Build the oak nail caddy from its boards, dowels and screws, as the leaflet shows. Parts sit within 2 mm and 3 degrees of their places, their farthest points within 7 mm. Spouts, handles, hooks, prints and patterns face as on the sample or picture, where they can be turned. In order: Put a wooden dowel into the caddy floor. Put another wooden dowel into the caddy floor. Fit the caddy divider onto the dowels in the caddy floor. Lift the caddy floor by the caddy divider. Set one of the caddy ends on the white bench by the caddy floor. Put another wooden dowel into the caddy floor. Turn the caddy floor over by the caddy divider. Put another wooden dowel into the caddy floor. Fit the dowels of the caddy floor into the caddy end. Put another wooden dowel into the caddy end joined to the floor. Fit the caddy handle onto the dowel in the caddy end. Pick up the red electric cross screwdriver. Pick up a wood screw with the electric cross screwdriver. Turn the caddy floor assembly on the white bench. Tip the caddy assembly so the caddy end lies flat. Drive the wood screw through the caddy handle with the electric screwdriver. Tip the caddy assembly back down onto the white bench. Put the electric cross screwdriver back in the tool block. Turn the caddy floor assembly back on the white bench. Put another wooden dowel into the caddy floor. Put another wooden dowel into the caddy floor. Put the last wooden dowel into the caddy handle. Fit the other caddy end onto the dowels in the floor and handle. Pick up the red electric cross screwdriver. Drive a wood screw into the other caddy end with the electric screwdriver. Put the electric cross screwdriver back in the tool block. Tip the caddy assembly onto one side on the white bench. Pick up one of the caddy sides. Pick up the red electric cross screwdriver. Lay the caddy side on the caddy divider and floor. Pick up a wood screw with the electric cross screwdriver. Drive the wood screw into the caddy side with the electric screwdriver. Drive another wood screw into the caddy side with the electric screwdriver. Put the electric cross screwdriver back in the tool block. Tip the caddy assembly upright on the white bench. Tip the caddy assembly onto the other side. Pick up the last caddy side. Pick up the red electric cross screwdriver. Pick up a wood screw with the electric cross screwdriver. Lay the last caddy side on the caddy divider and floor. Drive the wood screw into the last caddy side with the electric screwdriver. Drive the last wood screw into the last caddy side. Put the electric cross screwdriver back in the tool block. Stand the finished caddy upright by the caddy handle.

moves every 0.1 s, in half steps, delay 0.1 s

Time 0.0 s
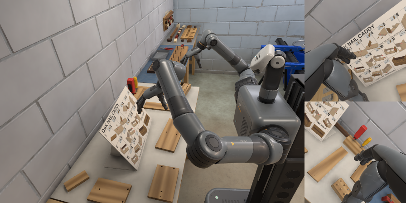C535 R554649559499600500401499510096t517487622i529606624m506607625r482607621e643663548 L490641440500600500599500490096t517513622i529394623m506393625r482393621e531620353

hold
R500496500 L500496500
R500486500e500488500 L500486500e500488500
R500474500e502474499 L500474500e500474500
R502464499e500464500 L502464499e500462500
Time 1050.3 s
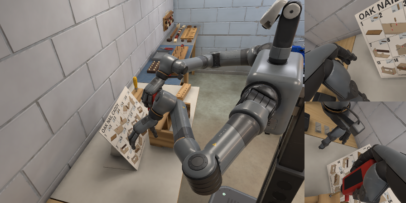C535 R490648456490599495421489439032t499519621i525563623m506572624r486568621e582627527 L477666415499600501595501532096t516510623i529398625m506396624r482396621e524621334

hold
hold
hold
hold
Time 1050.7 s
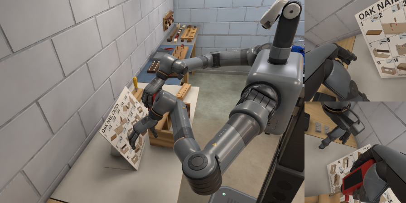C535 R490648456490599495421489439032t499519621i525563623m506572624r486568621e582627527 L477666415499600501595501532096t516510623i529398625m506396624r482396621e524621334

hold
hold
hold
hold
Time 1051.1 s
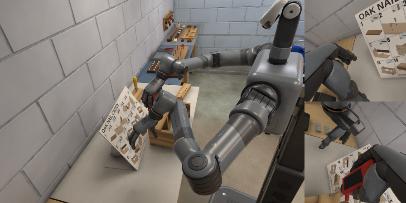C535 R490648456490599495421489439032t499519621i525563623m506572624r486568621e582627527 L477666415499600501595501532096t516510623i529398625m506396624r482396621e524621334

hold
hold
hold
hold
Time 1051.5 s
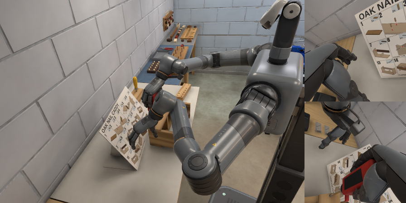C535 R490648456490599495421489439032t499519621i525563623m506572624r486568621e582627527 L477666415499600501595501532096t516510623i529398625m506396624r482396621e524621334

hold
hold
hold
hold
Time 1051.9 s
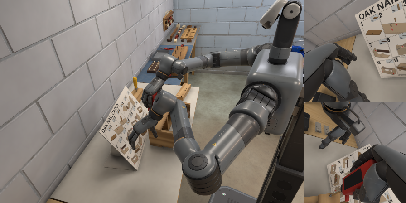C535 R490648456490599495421489439032t499519621i525563623m506572624r486568621e582627527 L477666415499600501595501532096t516510623i529398625m506396624r482396621e524621334

hold
hold
hold
hold
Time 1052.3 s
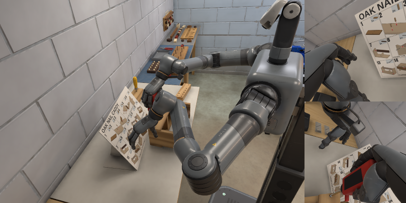C535 R490648456490599495421489439032t499519621i525563623m506572624r486568621e582627527 L477666415499600501595501532096t516510623i529398625m506396624r482396621e524621334

hold
hold
hold
hold
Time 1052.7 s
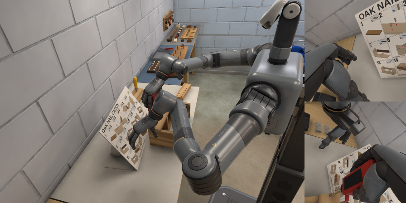C535 R490648456490599495421489439032t499519621i525563623m506572624r486568621e582627527 L477666415499600501595501532096t516510623i529398625m506396624r482396621e524621334

hold
hold
hold
hold
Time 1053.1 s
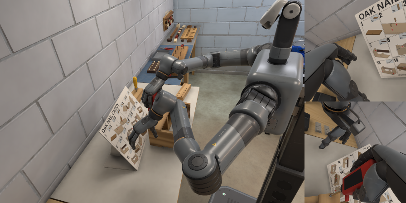C535 R490648456490599495421489439032t499519621i525563623m506572624r486568621e582627527 L477666415499600501595501532096t516510623i529398625m506396624r482396621e524621334

hold
hold
hold
hold
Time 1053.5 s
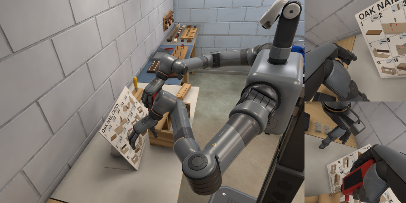C535 R490648456490599495421489439032t499519621i525563623m506572624r486568621e582627527 L477666415499600501595501532096t516510623i529398625m506396624r482396621e524621334

hold
hold
hold
hold
